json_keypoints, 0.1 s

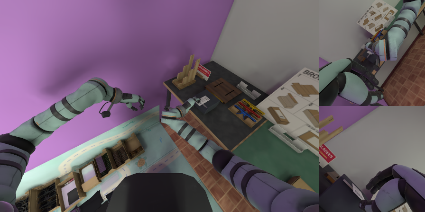R 547 -209 823, 41 -65 -64, 34 -54 77, 22, tips 13 22 104, 18 56 105, 4 57 105. L 459 101 901, 6 -16 -98, -34 92 -17, 12, tips 13 -27 105, 18 -52 105, 3 -52 105. Base. Head 0 45. Camera 156 -2 1339, 59 0 -81, 0 -100 0
{"right": {"points": [498.5, -131.1, 900.0, 540.0, -197.8, 806.9, 554.6, -220.6, 839.3], "thumb": [12.8, 21.9, 104.2], "index": [17.7, 56.4, 105.2], "middle": [3.7, 57.1, 105.0]}, "left": {"points": [452.3, 120.1, 1019.6, 453.8, 115.3, 898.6, 464.7, 85.7, 904.2], "thumb": [12.6, -27.2, 104.5], "index": [17.6, -52.0, 105.2], "middle": [3.4, -51.6, 104.9]}, "base": [0.0, 0.0, 0.000], "head": [0.001, 0.786]}

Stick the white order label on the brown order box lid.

{"right": {"points": [507.5, -147.1, 886.4, 549.0, -213.6, 793.1, 563.6, -236.5, 825.4], "thumb": [12.9, 21.5, 104.2], "index": [17.7, 56.5, 105.3], "middle": [3.7, 56.3, 105.0]}, "left": {"points": [452.5, 119.9, 1019.7, 453.9, 115.1, 898.7, 464.8, 85.3, 904.3], "thumb": [12.6, -27.0, 104.5], "index": [17.7, -52.2, 105.2], "middle": [3.4, -51.8, 104.9]}}
